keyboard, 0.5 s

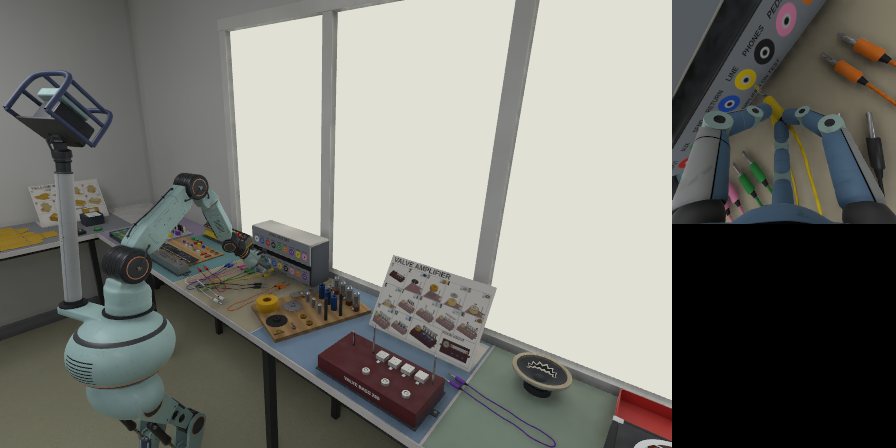R -333 805 1691, 57 73 37, -37 63 -68, 12, tips 0 -24 146, 8 2 144, -9 1 144. Base. Camera 857, 1 31 95, 100 -2 0

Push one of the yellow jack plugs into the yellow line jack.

> d7 r2 w9 k2 q3 l2 x12
